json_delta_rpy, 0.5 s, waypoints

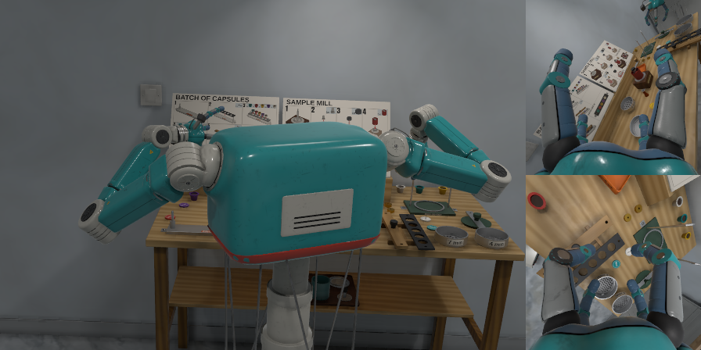R 262 -548 231, 38 -14 -91, -22 -97 6, 67, tips 0 -40 123, 40 0 123, 0 40 123, -40 0 123. L 384 80 364, 25 -96 -7, -97 -26 2, 126, tips 0 73 123, 73 0 123, 0 -73 123, -73 0 123. Base. Camera -1324 659 844, 87 -37 -32, -38 -92 4

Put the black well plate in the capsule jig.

{"right": {"position": {"x": -47.6, "y": -20.9, "z": -148.9}, "rotation": {"roll": 9.4, "pitch": 22.1, "yaw": -7.3}, "grip": 0.55, "thumb": {"thumb_x": 0.0, "thumb_y": -0.3, "thumb_z": 0.2}, "index": {"index_x": 2.0, "index_y": 0.0, "index_z": 0.0}, "middle": {"middle_x": 0.0, "middle_y": 2.0, "middle_z": -0.1}, "ring": {"ring_x": -2.0, "ring_y": 0.0, "ring_z": 0.0}}, "left": {"position": {"x": -0.1, "y": 0.2, "z": 0.3}, "rotation": {"roll": 0.0, "pitch": -0.1, "yaw": 0.0}}}
